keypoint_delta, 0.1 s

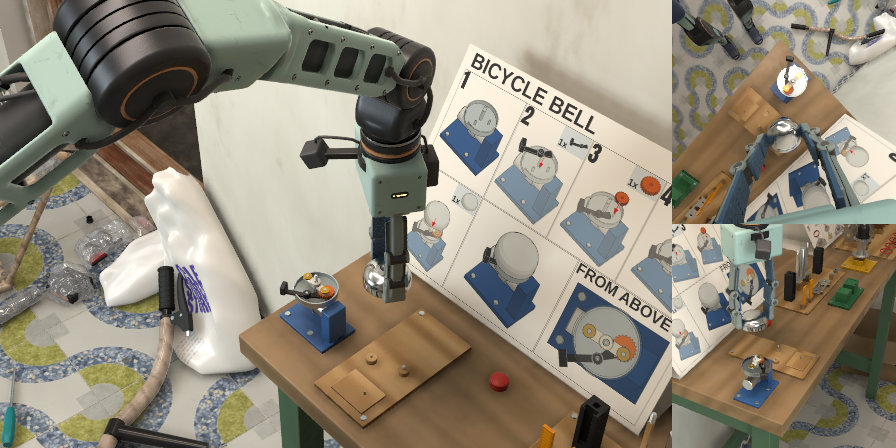R 52 899 901, 1 100 0, -18 0 98, 57. Base. Camera 1026, -1 68 73, 100 1 0

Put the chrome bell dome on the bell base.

R448498507510501514486501488
